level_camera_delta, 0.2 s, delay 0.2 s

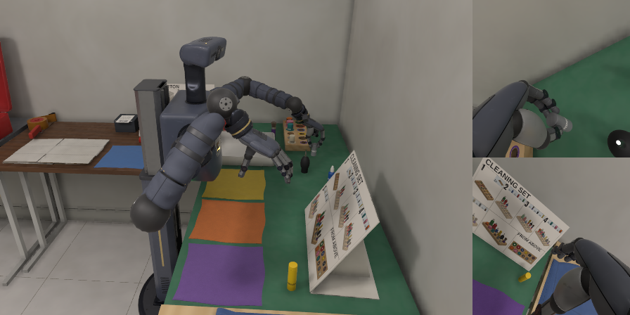R 70 486 871, 0 100 0, 100 0 -8, 96, tips 15 -12 123, 21 106 124, 4 106 125, -13 107 122, -28 104 102. L 358 742 1609, 1 100 0, -98 1 -18, 17, tips 16 -31 125, 24 -63 125, 6 -62 126, -10 -41 57, -21 -41 52. Base. Camera 842, 0 45 89, 100 1 0

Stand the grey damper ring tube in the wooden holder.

R500500500 L483452556500493501485t500489497i499504499m500507497r500498499l500499499 B500500500
